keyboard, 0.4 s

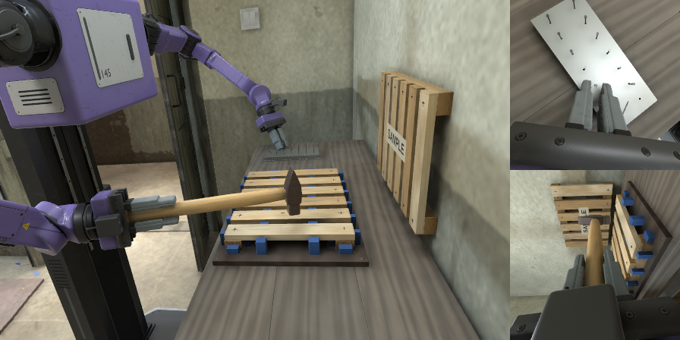R -179 264 516, 99 1 16, 1 99 -16, 25. L 63 359 1136, 32 85 -42, -80 0 -60, 13. Base. Camera 1193, -4 36 93, 100 10 0

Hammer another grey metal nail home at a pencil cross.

R> x25 L> x5
